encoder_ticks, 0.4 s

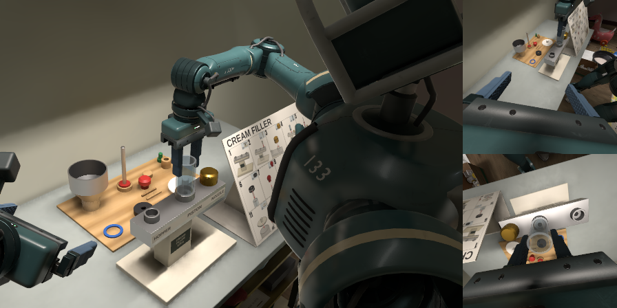R joints 90 64 -83 130 -86 96 -82, 342 -237 269, 1 -1 -100, 53 85 0, 43. L joints 52 40 -26 103 -75 87 -55, 457 120 374, 1 -83 -56, -96 15 -24, 110. Torso joints 450. Base. Camera 209 496 761, 4 -85 -52, -99 -11 10
3070,2780,1105,3532,1069,3137,1121,43,2641,2503,1751,3217,1193,3043,1424,110,450,0,0,2048

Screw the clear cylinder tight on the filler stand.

3083,2780,1090,3534,1069,3129,1702,38,2642,2503,1752,3217,1193,3043,1424,110,450,0,0,2048
